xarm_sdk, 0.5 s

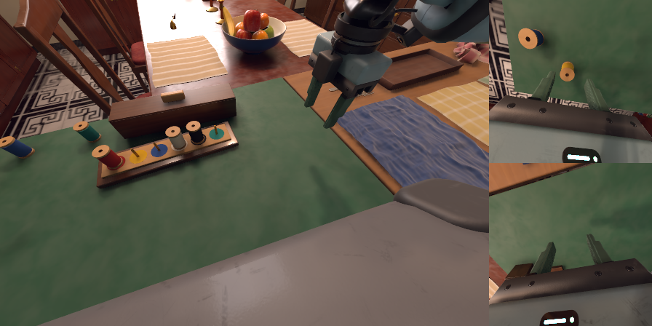R 446 -254 907, 0 1 -100, -100 -8 0, 60. L 554 502 878, 0 0 -100, -100 -8 0, 57. Base. Camera 227 -21 1137, 52 -16 -84, -30 -96 0
right.set_servo_cartesian([445.7, -254.2, 907.4, -179.7, 0.6, -85.3])
right.set_gripper_position(464)
left.set_servo_cartesian([553.9, 502.2, 878.5, 179.8, -0.1, -85.2])
left.set_gripper_position(439)
base.move(0.0, 0.0, 0.0)

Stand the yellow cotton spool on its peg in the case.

right.set_servo_cartesian([445.7, -254.3, 907.2, -179.8, 0.6, -85.3])
left.set_servo_cartesian([555.8, 513.3, 877.3, 179.9, 0.1, -85.2])
base.move(-0.2, 0.0, 0.0)
